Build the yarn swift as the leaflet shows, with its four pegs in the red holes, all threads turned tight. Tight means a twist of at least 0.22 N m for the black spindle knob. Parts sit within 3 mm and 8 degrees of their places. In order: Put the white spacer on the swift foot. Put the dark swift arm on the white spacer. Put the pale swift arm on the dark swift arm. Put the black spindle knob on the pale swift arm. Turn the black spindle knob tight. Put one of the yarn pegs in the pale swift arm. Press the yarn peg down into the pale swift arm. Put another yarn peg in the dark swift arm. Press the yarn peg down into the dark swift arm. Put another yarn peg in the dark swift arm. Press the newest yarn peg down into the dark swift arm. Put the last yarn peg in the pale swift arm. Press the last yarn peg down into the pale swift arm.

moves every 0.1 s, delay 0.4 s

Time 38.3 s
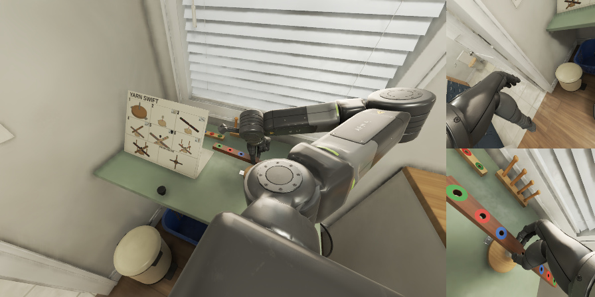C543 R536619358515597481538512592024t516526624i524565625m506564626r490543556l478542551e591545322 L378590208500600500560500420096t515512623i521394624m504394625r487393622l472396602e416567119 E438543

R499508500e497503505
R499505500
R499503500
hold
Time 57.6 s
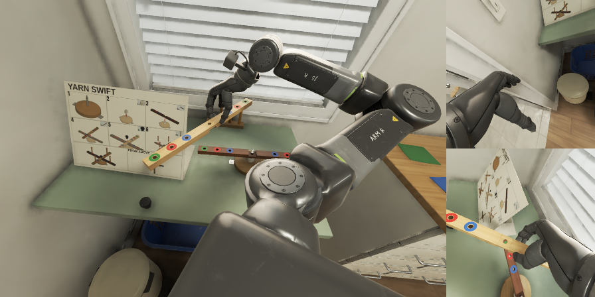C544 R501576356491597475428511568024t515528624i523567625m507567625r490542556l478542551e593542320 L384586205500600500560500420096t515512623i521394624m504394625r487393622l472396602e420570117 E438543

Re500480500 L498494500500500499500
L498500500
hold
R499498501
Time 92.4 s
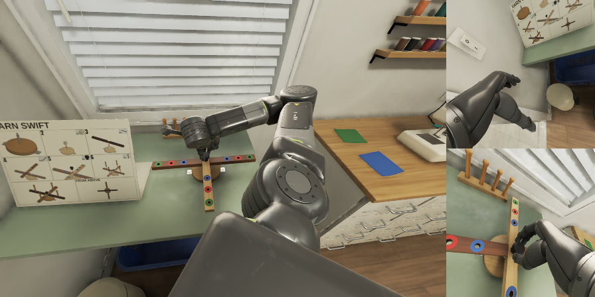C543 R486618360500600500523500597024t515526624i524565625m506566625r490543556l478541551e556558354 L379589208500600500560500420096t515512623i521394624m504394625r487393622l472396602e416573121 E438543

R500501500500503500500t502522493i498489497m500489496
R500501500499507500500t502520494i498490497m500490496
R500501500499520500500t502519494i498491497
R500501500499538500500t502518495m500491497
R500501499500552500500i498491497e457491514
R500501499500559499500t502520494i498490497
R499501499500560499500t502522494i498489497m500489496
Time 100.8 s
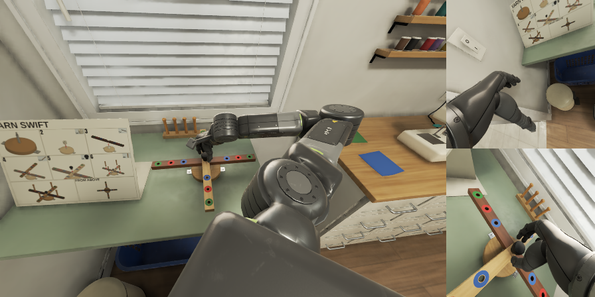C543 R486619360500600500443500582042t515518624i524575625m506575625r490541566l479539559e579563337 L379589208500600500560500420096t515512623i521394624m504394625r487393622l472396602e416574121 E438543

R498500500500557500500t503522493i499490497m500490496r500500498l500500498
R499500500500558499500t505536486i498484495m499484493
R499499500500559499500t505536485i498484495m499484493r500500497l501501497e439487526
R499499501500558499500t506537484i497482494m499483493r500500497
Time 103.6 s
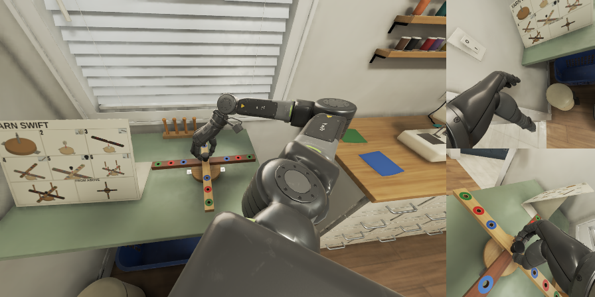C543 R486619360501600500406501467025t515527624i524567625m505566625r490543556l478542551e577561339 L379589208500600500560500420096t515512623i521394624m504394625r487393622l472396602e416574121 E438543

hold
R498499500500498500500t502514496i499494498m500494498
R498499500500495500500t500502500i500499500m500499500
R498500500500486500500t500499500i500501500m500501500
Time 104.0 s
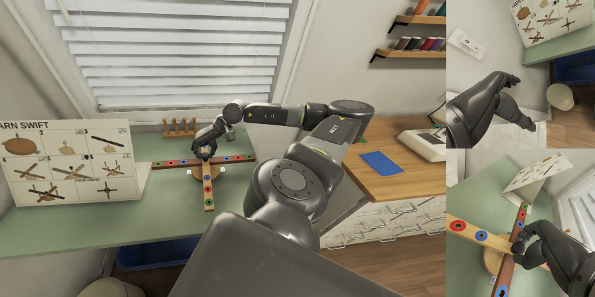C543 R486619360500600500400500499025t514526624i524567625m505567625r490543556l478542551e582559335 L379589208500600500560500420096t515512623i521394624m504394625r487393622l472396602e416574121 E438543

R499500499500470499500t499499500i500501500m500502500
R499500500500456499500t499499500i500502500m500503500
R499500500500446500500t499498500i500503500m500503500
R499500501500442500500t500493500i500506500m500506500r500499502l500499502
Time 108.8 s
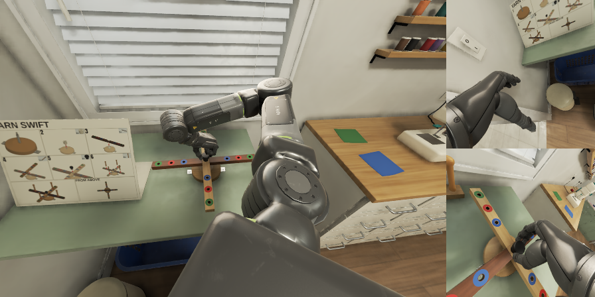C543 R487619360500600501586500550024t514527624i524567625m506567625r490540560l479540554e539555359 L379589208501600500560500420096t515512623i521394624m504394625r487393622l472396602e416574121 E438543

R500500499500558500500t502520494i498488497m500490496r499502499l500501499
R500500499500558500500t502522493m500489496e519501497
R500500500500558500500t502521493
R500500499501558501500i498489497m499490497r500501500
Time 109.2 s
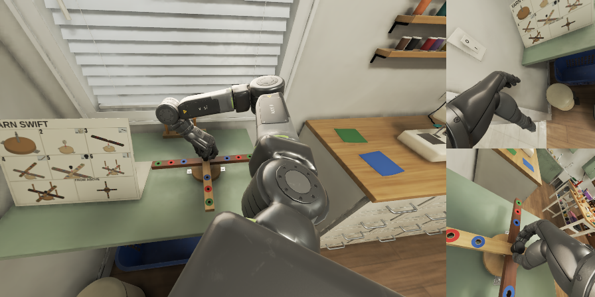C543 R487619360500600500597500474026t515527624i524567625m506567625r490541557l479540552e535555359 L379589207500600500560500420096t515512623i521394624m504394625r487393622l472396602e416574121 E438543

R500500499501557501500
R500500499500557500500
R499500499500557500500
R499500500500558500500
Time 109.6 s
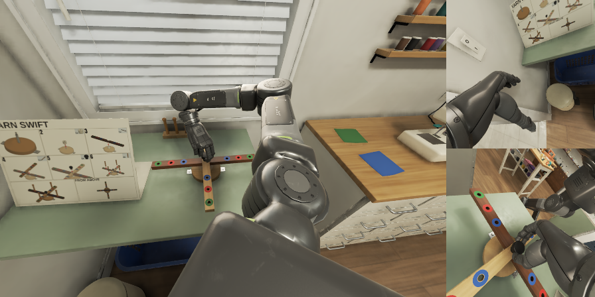C543 R487619360501600500550499413025t515527624i524567625m507567625r490542556l478541551e541556358 L379589207500600500560500420096t515512623i521394624m504394625r487393622l472396602e416574121 E438543

R499500500501558501500e548507474
R499500500501558501500 Le500498500
R499500500500558500500e543507470
R499500500500556500500
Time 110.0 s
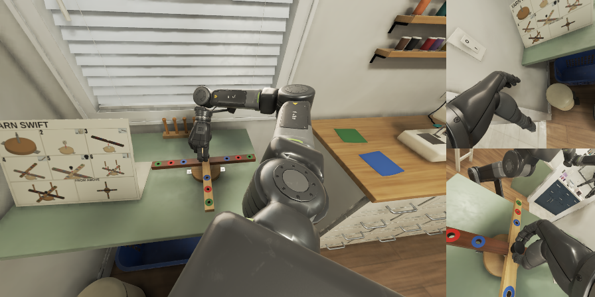C543 R486619360501600500475500403025t515526624i524566625m506567625r490543556l478541551e556558353 L379589207501600500560500420096t515512623i521394624m504394625r487393622l472396602e416574121 E438543

R499500500500553501500
R498499500500537501500
R498499500
R498499500500504500500
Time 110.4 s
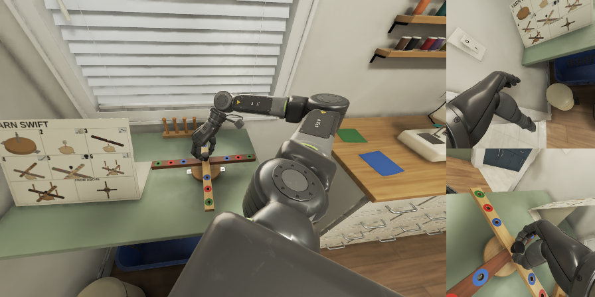C543 R486619360501600500414501449025t515526624i524566625m506567625r490543556l478541551e574559343 L379589208500600500560500420096t515512623i521394624m504394625r487393622l472396602e416574121 E438543

hold
hold
R499500500500496499500t501513497i499493498m500494498
R499500500500490499500t500502500i500499500m500499500
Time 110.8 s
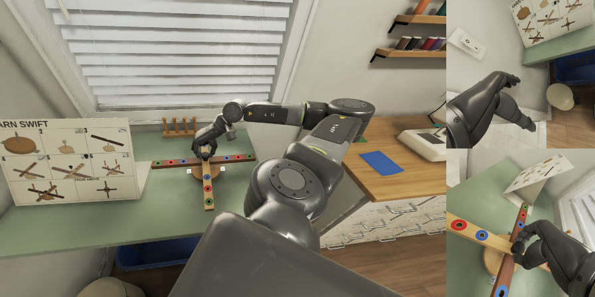C543 R487618360500600500400500498025t515526624i524566625m506567625r490543556l478541551e582558336 L379588207500600500560500420096t515512623i521394624m504394625r487393622l472396602e415574121 E438543

R499500500500475499500t500499500i500501500m500501500
R499501500500460500500t500499500i500502500m500502500
R499501500500448500500t500498500i500502500m500502500
R499500501500442500500t499498500i500502500m500503500
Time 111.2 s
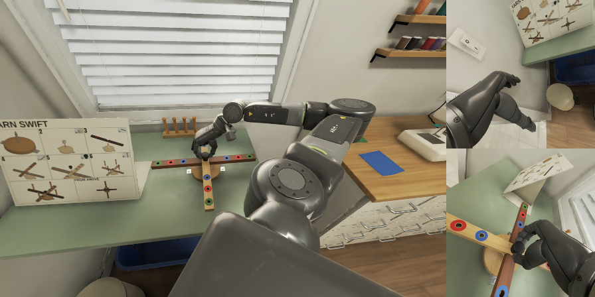C543 R487618360500600500400500497025t515526624i524566625m506567625r490543556l478541551e582558335 L379588207500600500560500420096t515512623i521394624m504394625r487393622l472396602e416574121 E438543

R499499501500441500500t499493500i500507500m500507500r500499502l500499501
R498499500500440500500t500495500i500506500r500497504l500499503
R499500499500440499500m501504500r500498506l501497504
R499500499500441499500r500499504l501499505e452497522
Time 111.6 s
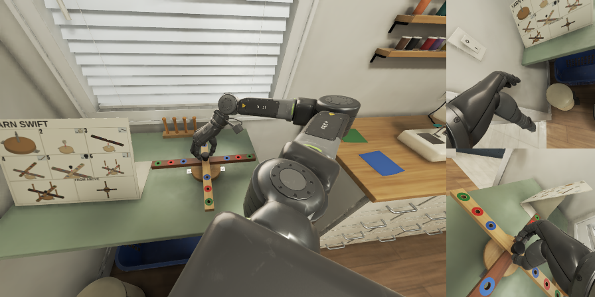C543 R487619360500600500412500452030t515524624i524569626m506569625r490543556l478541551e574558342 L379588207500600500560500420096t515512623i521394624m504394625r487393622l472396602e416574121 E438543

R500500500500440499500
R499499501501440500500r500500502l500500503
R500500500501440499500r500500502e463496510
R500499500501441499500r500500502l500500502
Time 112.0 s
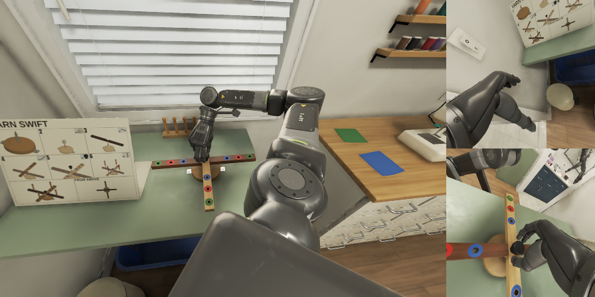C543 R487619359499600500473500404042t515518624i524575626m506575626r490540560l478540554e557558352 L379588207500600500560500420096t515512623i521394624m504394625r487393622l472396602e416573121 E438543

R500499500501440499500r500500502
R500500500500441500500r500500502
R500500499500440500500e491496501
R500499500500441500500
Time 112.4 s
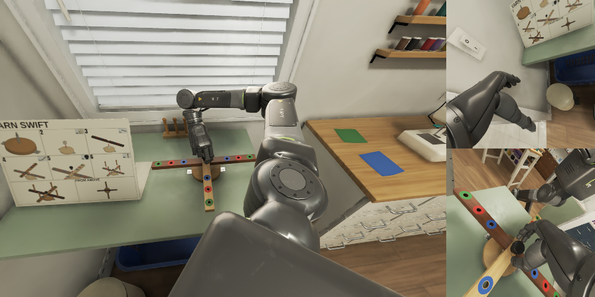C543 R486619359499600500551500414042t515518624i524575626m507576626r490540563l478539558e542557358 L379589207501600500560500420096t515512623i521394624m504394625r487393622l472396602e416574121 E438543

R500499499500441500500e504493500
R500500499500441499500
R500499500500441500500
R500498500500441500500
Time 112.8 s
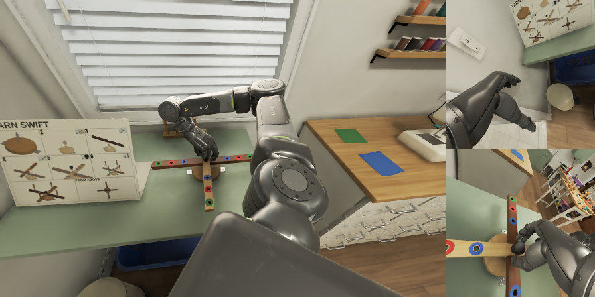C543 R487620360500600500598500478042t515518624i524575626m507576626r490540566l478539559e535556359 L379589208501600500560500420096t515512623i521394624m504394625r487393622l472396602e416574121 E438543

R500499500500441500500
R500500500500441500500
R500500500500441500500
R500499500501440500500
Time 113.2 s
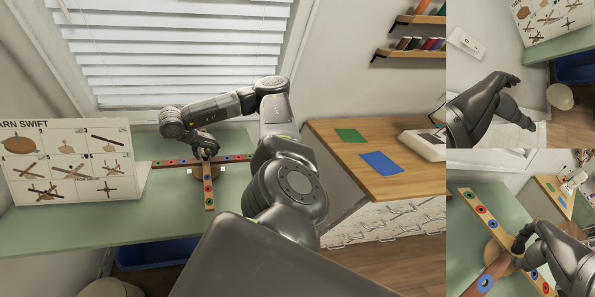C543 R487619360500600500584500555042t515518624i524575626m507576626r490540566l478539559e540554359 L379589207501600500560500420096t515512623i521394624m504394625r487393622l472396602e416573121 E438543

R500499500501441500500
R500499500500443501500e557510458
R500499501500457501500
R500499502501478501500
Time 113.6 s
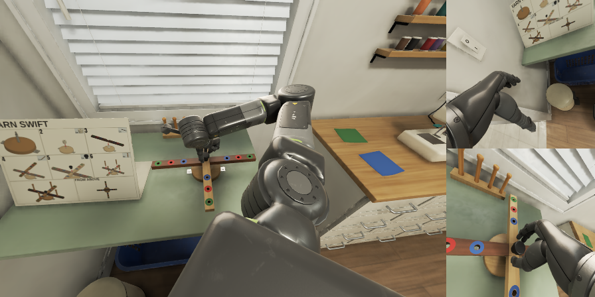C543 R487619360500600499529501596042t515518624i524575626m507576626r490540566l478539559e557558353 L379589207501600500560500420096t515512623i521394624m504394625r487393622l472396602e416574121 E438543

R499500501500493501500
hold
hold
R500500501500504500500t500504500i500496500m500496500
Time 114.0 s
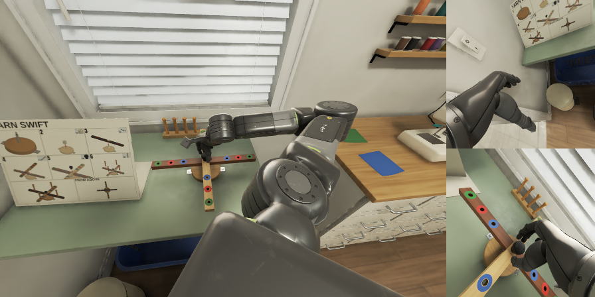C543 R486619360501600500448500585042t515518624i524575626m507576626r490540566l478539559e578562339 L379589208500600500560500420096t515512623i521394624m504394625r487393622l472396602e415574121 E438543

R500500500500507500500t500509500i500494500m500491500
R499500500500514500500t500510500i500494500m500494500
R499500500499521500500t500505500i500494500m500494500
R498500500499536499500t500505499i499496499m500496499
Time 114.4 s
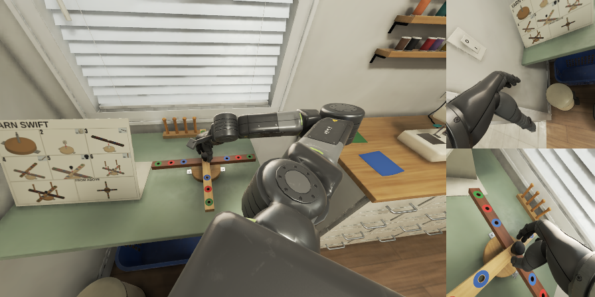C543 R486619360500600500443500582042t515518624i524575626m507576626r490540566l478539559e580562337 L379589208501600500560500420096t515512623i521394624m504394625r487393622l472396602e416574121 E438543

R498500500499548499500t503520494i499490497m499490496r500500498l501500498
R498500500500556499500t505532488i498484495m499484493r500500497
R499499500501558499500t505532487m499484493l501500497
R499499501501558499500t505532487i497483495m499483493r500500497e440489525
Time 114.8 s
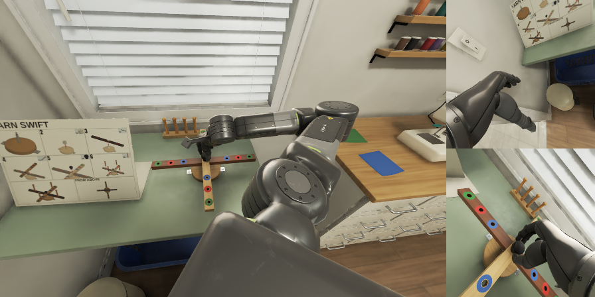C543 R486619360499600500458500591029t514525625i524569626m507569626r490540566l478539559e576562341 L379589208500600500560500420096t515512623i521394624m504394625r487393622l472396602e416574121 E438543

R499499501500559499500t505531488i497484495r500500497l501500498
R500499501500559500500t505529489i498485495m500484494r500500497l500500498e456490512
R500499500500559500500t504526491i498487496m500486495r500500497l500500498
R500499500500559500500t504522493i498488497m500488496l500500498
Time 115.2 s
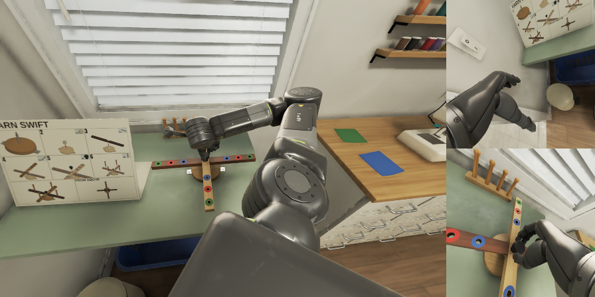C543 R487619359499600499525501597025t514527624i524567625m506567625r490540563l479539557e556558353 L379589208500600500560500420096t515512623i521394624m504394625r487393622l472396602e416574121 E438543

R500499500499559500500t504520494i498490497m500489496r500501497l500501498
R500499500499558500500t503518495i499491498m500490497l500501498
R500499500499557500500t503516496i499491498m500491497
R500499500500557500500i499492498r500501499l500501499e506501499
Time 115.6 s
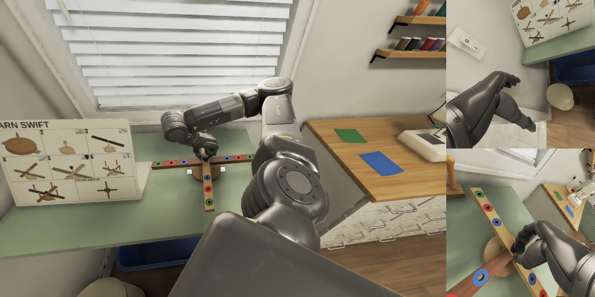C543 R487619360499600500581500559025t514527624i524567625m506567625r490540560l479539555e539555359 L379589208501600500560500420096t515512623i521394624m504394625r487393622l472396602e416574121 E438543

R500499500500557500500t503516496
R500499500500558500500r499501499l500501499
R500499500500559500500i498491498r499501499
R500499500500558500500t502517495
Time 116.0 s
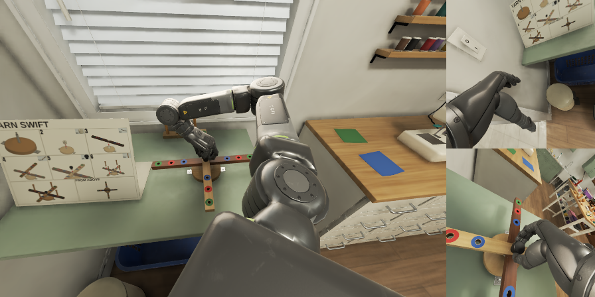C543 R487619360500600500597500474026t515526624i524567625m506567626r490541557l479540552e535555359 L379589207501600500560500420096t515512623i521394624m504394625r487393622l472396602e416574121 E438543

R500499500500558500500
R500499499500557500500t502518495r500501500
R500499499501557500500t502519494i499490497m500490496
R500499499501557500500t502520494e548506478
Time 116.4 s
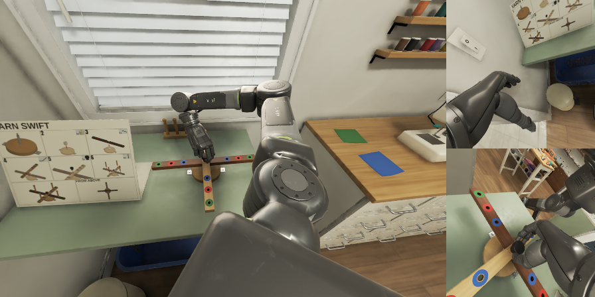C543 R486620360500600500550500413026t515526624i524567625m506567626r490542556l478542551e541557358 L379590208501600500560500420096t515512623i521394624m504394625r487393622l472396602e416574121 E438543

R500499499500558501500
R500499499500558501500t503521494i498490497m499489496e547510470 Le499504501
R499499500500557500500t503522493i498490497
R499499499500556500500i498489497
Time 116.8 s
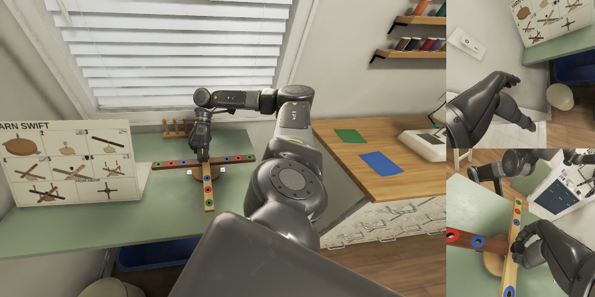C543 R486620360501600500475500403026t515526624i524567626m506567625r490543556l478542551e556558353 L379590208501600500560500420096t515512623i521394624m504394625r487393622l472396602e416574121 E438543

R499499499501552501500t503523493
R499498499500537501500
R498498499500518501500
R498499500
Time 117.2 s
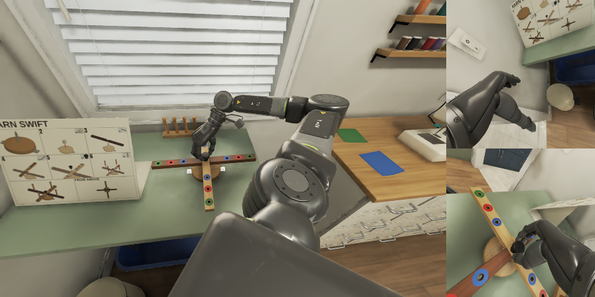C543 R487619360501600500414501450025t515526624i524567625m506567625r490543556l478542551e574560342 L379588207500600500560500420096t515512623i521394624m504394625r487393622l472396602e416574121 E438543

Rt504521493i499490497
hold
hold
hold
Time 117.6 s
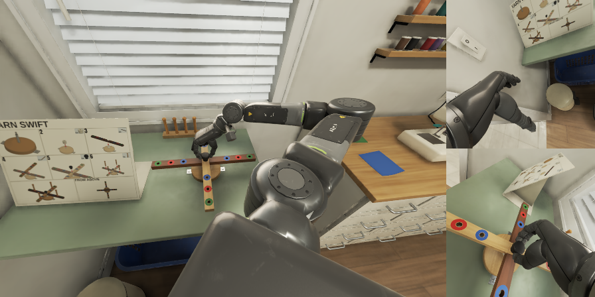C543 R487619360500600500400500498025t514526624i524567625m506567625r490543556l478542551e582558335 L379589207500600500560500420096t515512623i521394624m504394625r487393622l472396602e415574121 E438543

R498498499
Rt503523493i498490497
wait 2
R498498500500496499500t502515496i499493498m500493497
R498499500500490499500t501504499i500498499m500498499
R498499500500475500500t500499500i500501500m500501500
R499499499500461500500t499499500i500502500m500502500
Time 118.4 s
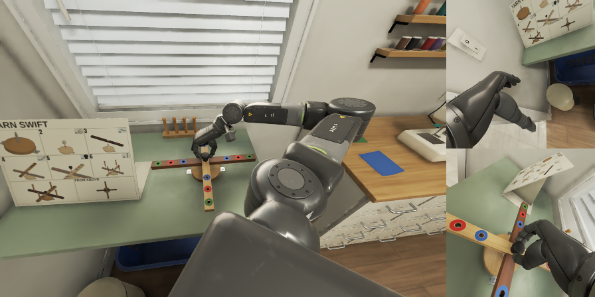C543 R486619359500600500400500499025t515526624i524566625m506566625r490543556l478542551e581557335 L379589207500600500560500420096t515512623i521394624m504394625r487393622l472396602e415574121 E438543

R499499499500450500500t499499500i500502500m500503500
R499500500500445500500t499498500i500503500m500503500
R498500501500441500500t499494500i500506500m500507500r500499502l500499501
R499500501500440499500t499494500r500498504l501497503
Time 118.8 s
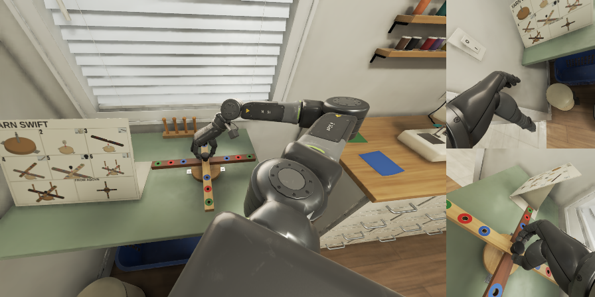C543 R486619360500600500403500477029t516524624i524568625m506567625r490543556l478542551e579558338 L379589208500600500560500420096t515512623i521394624m504394625r487393622l472396602e415574121 E438543

R499499500500440499500t500497500i500504500r500499503l501498505
R500500499500441499500r500499506
R500500499500440499500r500499505l500500502e455496518
R500500500500441499500r500499505l500500502
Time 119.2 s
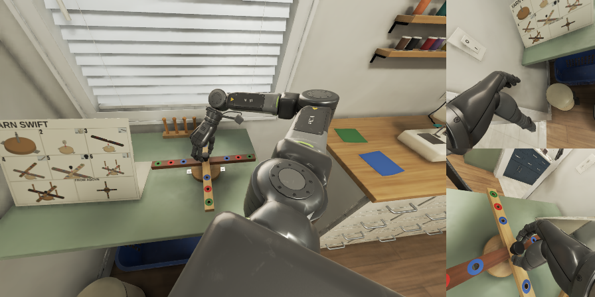C543 R486619360499600500444500417038t515520624i524572625m506573625r490542557l478541551e567558347 L379589207500600500560500420096t515512623i521394624m504394625r487393622l472396602e416574121 E438543

R500499501501441499500r500500502
R501500500501441499500r500500502l501500502
R501499500501440499500
R500499500501440499500l500500502
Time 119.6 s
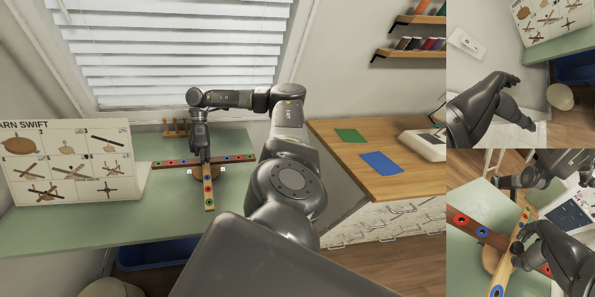C543 R486619359499600500521500402042t515518624i524575625m506575625r490540564l478539556e549558356 L379589207500600500560500420096t515512623i521394624m504394625r487393622l472396602e416574121 E438543

R500499500501441499500e488494502
R500499500500441499500l500500501
R500499500500440500500e502493499
R500500499500441500500
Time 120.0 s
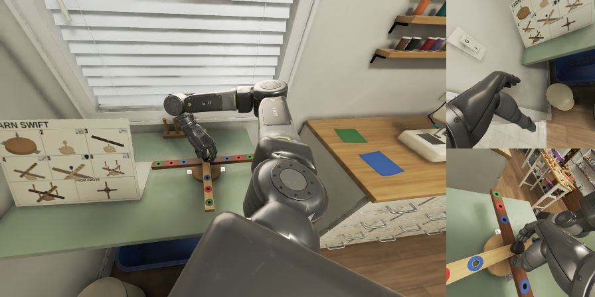C543 R486619360499600500585500448042t515518624i524575625m506575625r490540566l479539558e537557359 L379589208501600500560500420096t515512623i521394624m504394625r487393622l472396602e416574121 E438543

R500500499500441500500
R501500500500441500500
R500499500500441500500
R500499500500441500500
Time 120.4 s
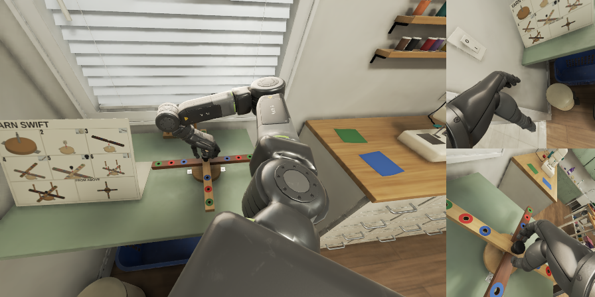C543 R486619360500600500597500526042t515518624i524575625m506575625r490540566l478539559e535556359 L379589208501600500560500420096t515512623i521394624m504394625r487393622l472396602e416574121 E438543

R500499500500441500500
R500499500501440500500e564513468
R500499500501441500500
R500499500500443500500e558516458
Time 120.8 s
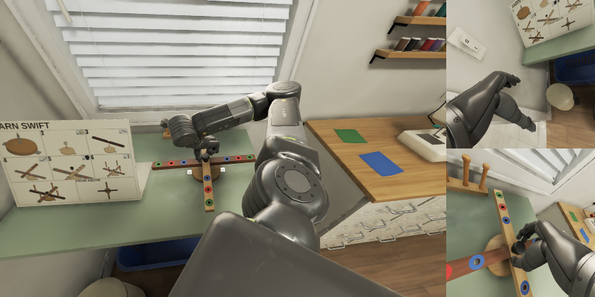C543 R486620360500600499549501587042t515518624i524575625m506575625r490540566l478539559e546557357 L379590208501600500560500420096t515512623i521394624m504394625r487393622l472396602e416574121 E438543

R500498501500455501500
R499499501500475502500
R499500501
R499500501500499500500
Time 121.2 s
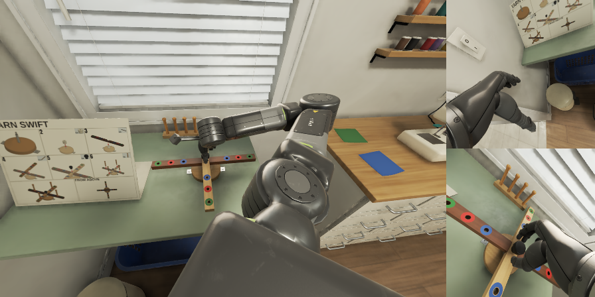C543 R486619359501600500472500596042t515518624i524575625m506575625r490540566l478539559e568560346 L379589208501600500560500420096t515512623i521394624m504394625r487393622l472396602e416574121 E438543

hold
R499500501500501500500t500503500i500498500m500497500
R499500501500503500500t500509500i500492500m500491500
R499500500500507500500t500504500i500499500m500498500
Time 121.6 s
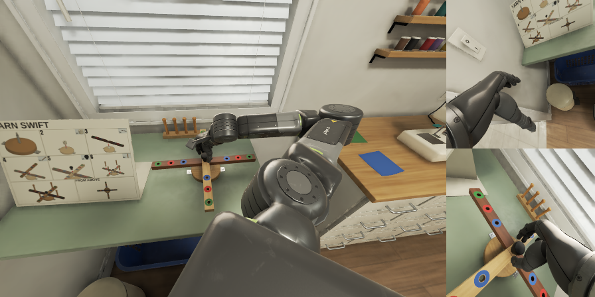C543 R486619359500600500443500582042t515518624i524575625m506575625r490540566l478539559e579563338 L379589208500600500560500420096t515512623i521394624m504394625r487393622l472396602e415574121 E438543

R499499500500513500500t501516497i499493499m500493498r500500498l500500499
R499499500500521500500t500499500i500497500m500496500r500500499l501500500
R499500500499535500500r500501500
R498500500499549500500t501505499m500499500r500500501
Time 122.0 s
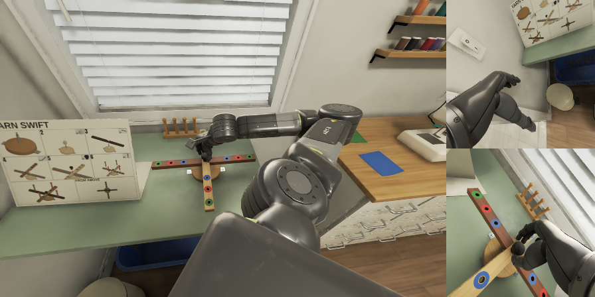C543 R486619360500600500445500583032t515523625i524571625m506570625r490540566l478539559e579563338 L379589208500600500560500420096t515512623i521394624m504394625r487393622l472396602e416574121 E438543

R499500500500556499500t502521494i499492498m500491496r500500498l500500499
R499500500500558499500t504534487i498486495m499485493r500500497l500500497
R499499500500559499500t505536485i497483494m499482492
R500499500500559499500t505536485i497483494m499481492r500500497l501501497e447490518
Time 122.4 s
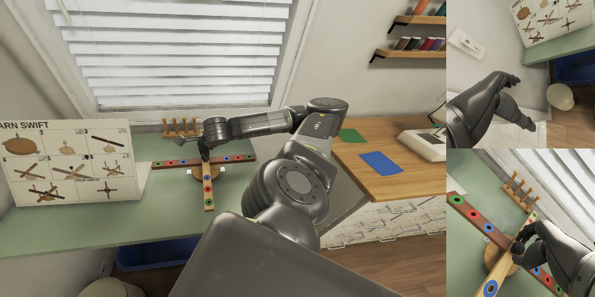C543 R486619360499600499478500597030t515523624i524568625m506569626r490540566l479539559e572561343 L379589208500600500560500420096t515512623i521394624m504394625r487393622l472396602e415574121 E438543

R500499500500558499500r500500497
R500499500500558499500t504534486l501501498
R500499499500558500500t503531487i498485495m501483493r500500497l500500498
R500499499500558500500t502528490i499486496m501485494l500500498e484497503
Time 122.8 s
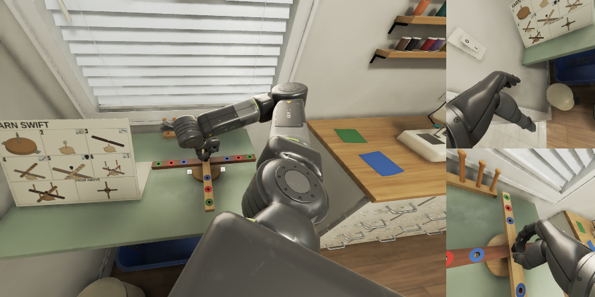C543 R486619360499600500553500585024t515528623i523566625m505568625r490540563l479539556e550557356 L379589208500600500560500420096t515512623i521394624m504394625r487393622l472396602e416574121 E438543

R500499499499558500500t502525491i499487496m500486494r500501497l500500498 Le501498498
R500499499499557500500t501523492i498489497m499487495l500501498
R500499498500558500500t501521493
R500499498500558500500t501519494i498490497m500488496r499501499
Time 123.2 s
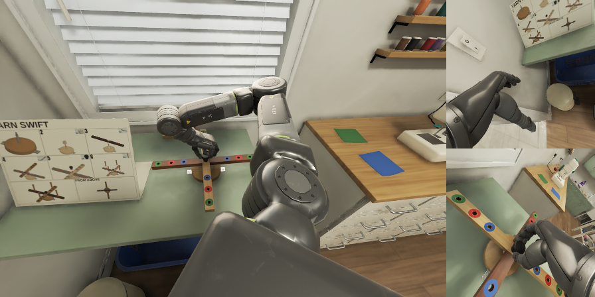C543 R486619360500600501597500523024t515528624i523567625m506568625r490540560l479540554e536555359 L379589207500600500560500420096t515512623i521394624m504394625r487393622l472396602e416574121 E438543

R499499498500558501500t500519494l500501499
R499499498500557501500t500521494r500501499
R499499498500557501500t500522493i498488497m500487495r500501499
R498499498500558501500t500525492m500486495
